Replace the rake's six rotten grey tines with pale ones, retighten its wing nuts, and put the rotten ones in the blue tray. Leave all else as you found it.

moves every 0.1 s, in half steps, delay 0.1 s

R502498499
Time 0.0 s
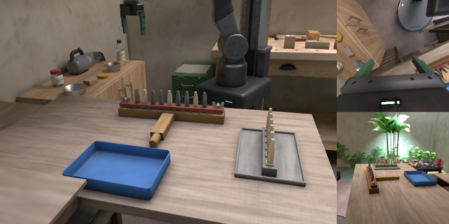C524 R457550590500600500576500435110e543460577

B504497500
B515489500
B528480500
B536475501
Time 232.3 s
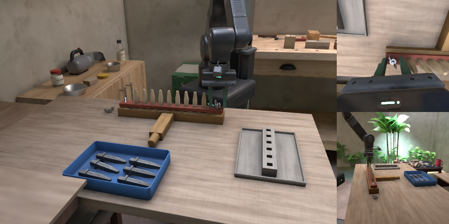C524 R539599484499600500401499512036e551464535

hold
hold
R500500500500500500464
hold
hold
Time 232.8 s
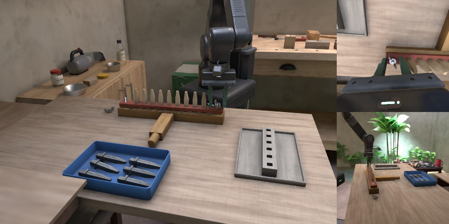C524 R539599484499600500401499512036e551464535

R499498502
hold
hold
hold
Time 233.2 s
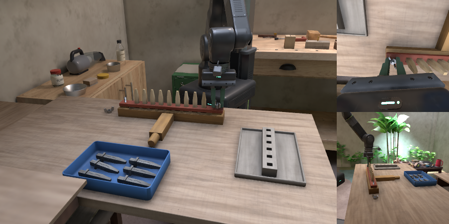C524 R539599484499600500401499512017e551464535

hold
R499498502501534498500
R499498502501572498500
R499498502500596500500
R499498502500608500500
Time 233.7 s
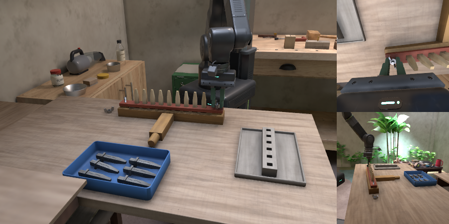C524 R539599484500600500411500545017e551464535

R499498502500616500500
R499498502500618500500
R499498502500618500500
R499498502500618500500
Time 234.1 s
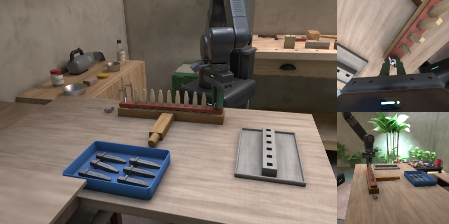C524 R539599485500600500476500597017e551464535

R499498502500618500500
R499498502500618500500
R499498502500618500500
R499500502500618500500
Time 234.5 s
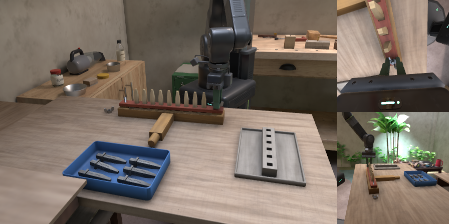C524 R539599485500600500559500581017e551464535

R499500502500618500500
R499500502499618502500
R499500502499618502500
R499500502500618500500
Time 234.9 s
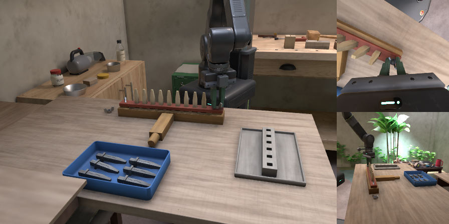C524 R539599485500600500600500506017e551464535

R499500502500618500500
R499500502500618500500
R499498502500618500500
R499498502500618500500
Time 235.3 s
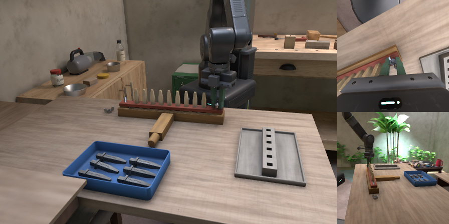C524 R539599485500600500568500427017e551464535

R499498502500618500500
R499498502500618500500
R499498502500618500500
R499498502499616502500
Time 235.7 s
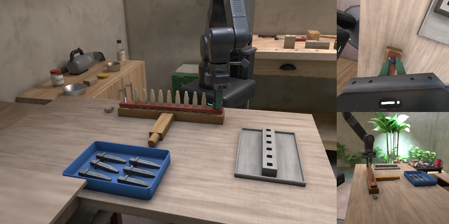C524 R539600485500600500487500401017e551464535

R499498502499616502500
R499498502500616500500
R499498502500604500500
R499498502500584500500
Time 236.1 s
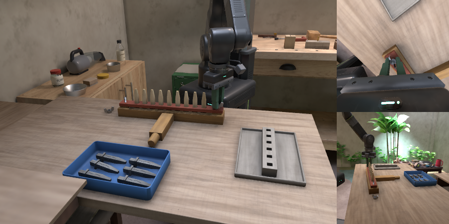C524 R539600484500600500417500445017e551464535

R499498502500550500500
hold
hold
hold
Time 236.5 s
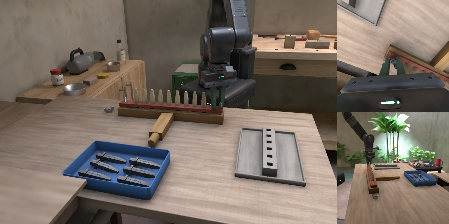C524 R539600484500600500404500472017e551464535

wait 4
R499498502500500500519
hold
hold
hold
R499498502
hold
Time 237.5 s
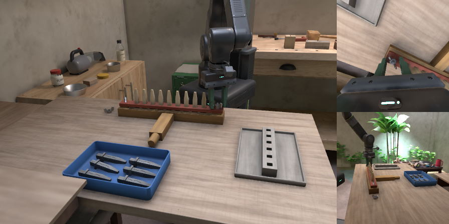C524 R539599485500600500404500472036e551464535

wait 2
R499480502498484499500
R499464502498462499500
R499464502500430500500
R499478502502406501500
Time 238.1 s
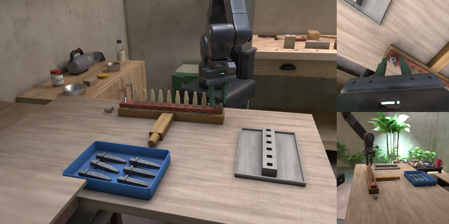C524 R539595485500600500411500454036e550462540

R500490500500396500500
R500496500500392500500
R499498502500392500500
R499498502500392500500
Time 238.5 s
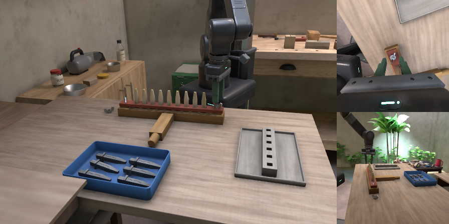C524 R539593485500600500470500405036e550462542

R499500502500392500500
R499500502500392500500
R500500500500392500500
R498498499500392500500
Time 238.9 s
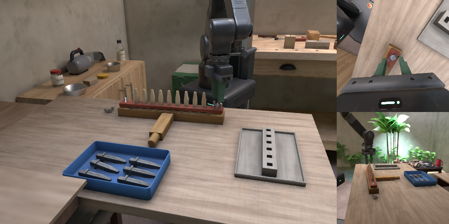C524 R539593485500600500548500412036e550462542

R499498502500392500500
R499500502500392500500
R499500502500392500500
R499500502500394500500
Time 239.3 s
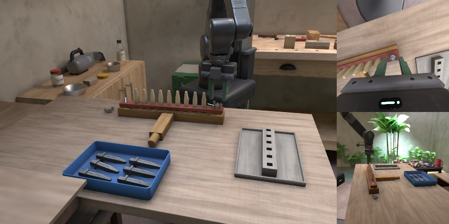C524 R539593485500600500597500474036e550462542

R499498502500394500500
R499500502500392500500
R498506499500392500500
R498516499500396500500
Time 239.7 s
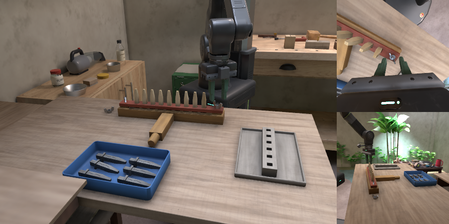C524 R539593485500600500586500551036e550462541

R499528502499418502500
R499536502499446502500
R499524502500474500500
hold
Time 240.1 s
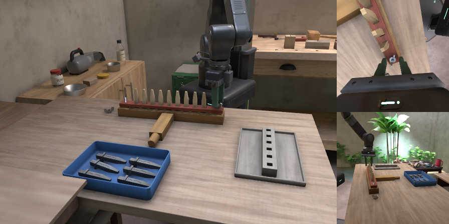C524 R539599484500600500548500588036e551464535

hold
hold
R499500502500500500464
hold
hold
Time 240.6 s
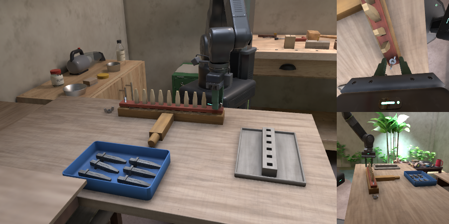C524 R539599485500600500547500588036e551464535

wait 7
R500500500
hold
hold
R500500500500532500500
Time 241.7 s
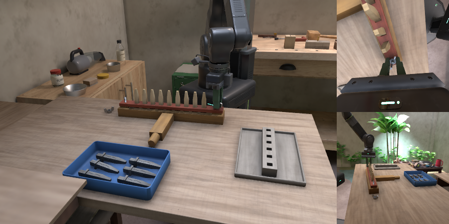C524 R539599485500600500547500588017e551464535

R500500500500568500500
R500500500500592500500
R498500499500606500500
R498500499500612500500
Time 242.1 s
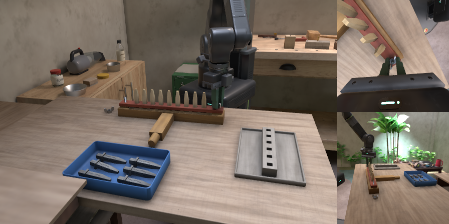C524 R539599485500600500585500553017e551464535

R498500499500612500500
R499500502500612500500
R499500502500612500500
R499500502500612500500
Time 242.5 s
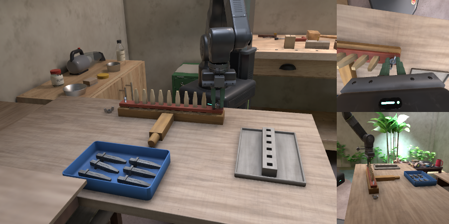C524 R539599484500600500596500472017e551464535

R498500501500612500500
R498500501500614500500
R498500501499614502500
R498500501499612502500
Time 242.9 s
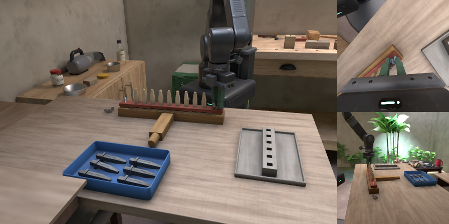C524 R539599484500600500543500410017e551464535

R498500501500612500500
R498500501500612500500
R499500502500612500500
R499500502500612500500
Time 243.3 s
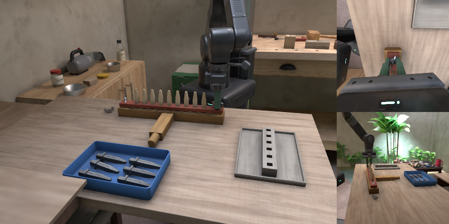C524 R539600484500600500462500407017e551464535

R499500502500610500500
R499500502499598502500
R499500504499580502500
R499500504500548500500
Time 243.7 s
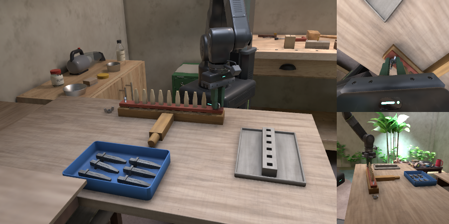C524 R539600484500600500409500459017e551464535

hold
hold
R499500502500500500519
hold
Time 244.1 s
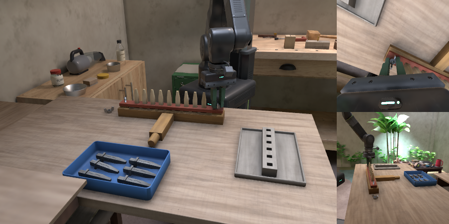C524 R539600485500600500404500473017e551464535

hold
hold
hold
hold
R499480502500482500500
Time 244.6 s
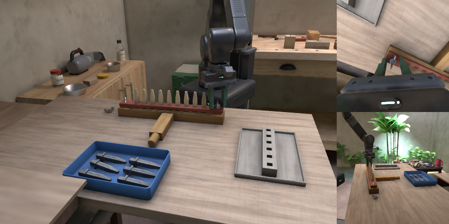C524 R539600485500600500404500473036e551464535

R499464502500460500500
R499464502500428500500
R499476502500400500500
R500488500500388500500
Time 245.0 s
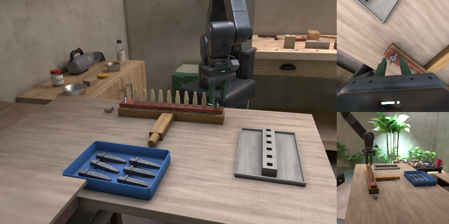C524 R539594485500600500422500437036e550462541

R499496502500384500500
R499500502500384500500
R498500501500384500500
R498500499500384500500
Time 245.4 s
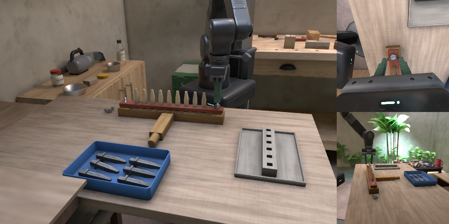C524 R539593485500600500497500400036e550462542

R500500500500384500500
R499500502500384500500
R499498502502384501500
R499498502502386501500
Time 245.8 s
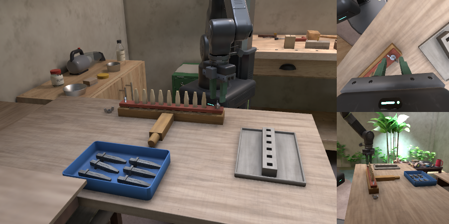C524 R539593485500600500574500433036e550462541

R499500502500384500500
R499500502500384500500
R499498502500384500500
R500498500500384500500
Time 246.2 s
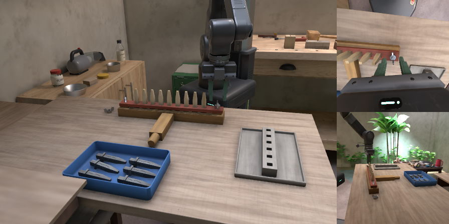C524 R539593485500600500599500513036e550462542

R500500500500384500500
R499500502500386500500
R499500502500386500500
R498498501500384500500
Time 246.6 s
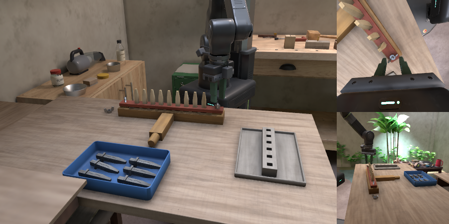C524 R539593485500600500555500583036e550462541

R498498501500384500500
R499500502500384500500
R499502502500384500500
R500508500500384500500
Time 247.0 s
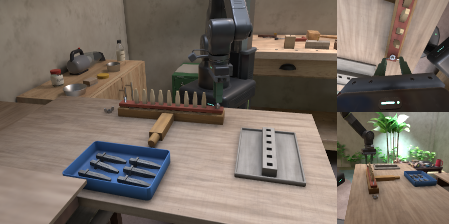C524 R539593485500600500472500596036e550462541

R500516500500390500500
R499528502500414500500
R499534502500444500500
R499524502500474500500
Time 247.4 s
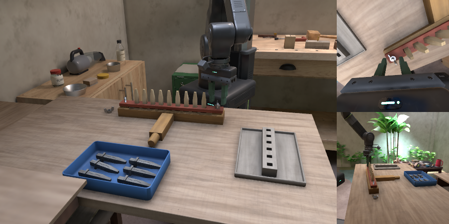C524 R539598485500600500416500554036e551464536

hold
R499500502498500499500
R499498502
hold
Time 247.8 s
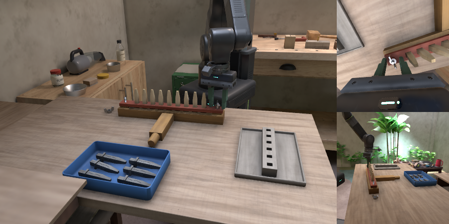C524 R539600485500600500412500548036e551464535

R499498502500500500464
hold
hold
hold
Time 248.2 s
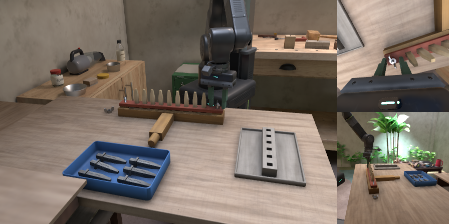C524 R539600485500600500412500548023e551464535

hold
hold
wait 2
R499500502500532500500
R500500500500566500500
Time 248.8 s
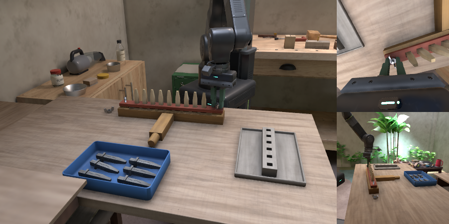C524 R539600485500600500417500556017e551464535

R500500500500592500500
R500500500500604500500
R500500500500610500500
R498500499500612500500
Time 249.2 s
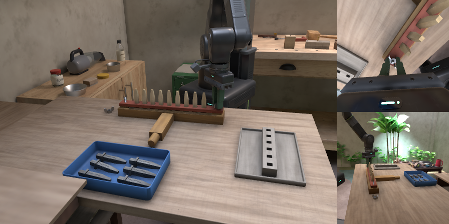C524 R539600485500600500477500597017e551464535

R498500499500612500500
R498500499500610500500
R498500499500610500500
R498500499500612500500
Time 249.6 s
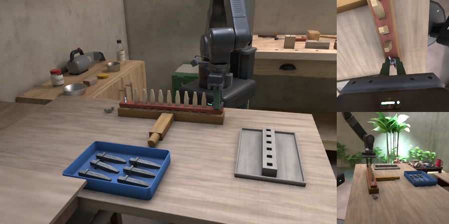C524 R539600484500600500556500583017e551464535

R498500501500612500500
R498500501500612500500
R498500501500612500500
R498500501500612500500
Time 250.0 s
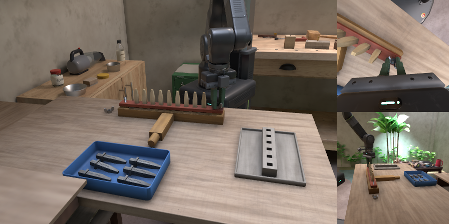C524 R539600484500600500599500514017e551464535

R498500501500612500500
R498500501500610500500
R498500501500610500500
R498500501500612500500
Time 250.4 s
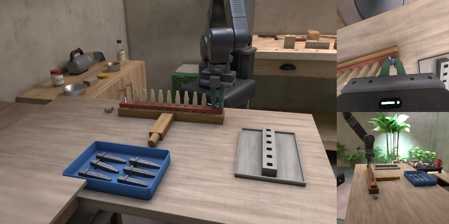C524 R539600484500600500577500437017e551464534

R498500501500612500500
R498500501500610500500
R499500502500598500500
R499500502500582500500
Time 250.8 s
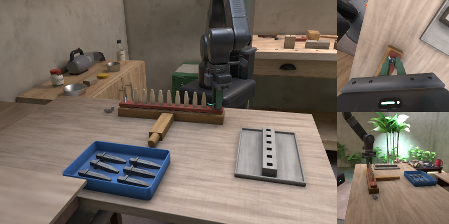C524 R538600484500600500511500401017e551464534

R499500502500550500500
hold
hold
hold
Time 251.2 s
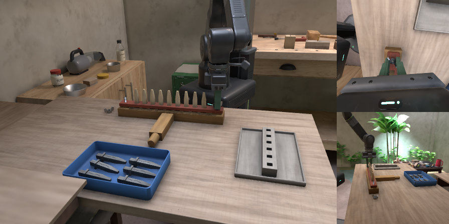C524 R539600484500600501490501400018e551464534

R499500502498504499518
hold
hold
hold
hold
